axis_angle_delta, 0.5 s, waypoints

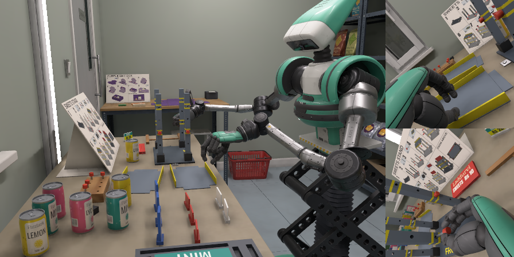R 557 -361 946, 9 100 0, 90 -8 -42, 5, tips 15 37 124, 24 57 125, 6 57 125, -10 43 56, -22 42 51. L 504 78 881, 49 0 -87, -87 -2 -49, 15, tips 15 -32 124, 24 -62 125, 6 -62 125, -10 -40 66, -22 -39 59. Base. Camera 717 1212 1229, -13 -97 -20, -99 14 -2

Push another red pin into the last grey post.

right position: 0.0 -0.3 0.1; rotation: 0.02 0.12 0.99 0.4; gripper: 0.0; thumb: 0.1 0.9 -0.3; index: -0.1 -0.6 -0.2; middle: 0.0 -0.3 -0.1; ring: 0.0 0.0 0.0; little: 0.0 0.0 0.0
left position: 0.0 0.0 0.0; gripper: 1.6; thumb: 0.0 0.0 0.0; index: 0.0 0.1 0.0; middle: 0.0 0.0 0.0; ring: 0.0 0.0 0.0; little: 0.0 0.0 0.0
base: 0.0 0.0 0.0
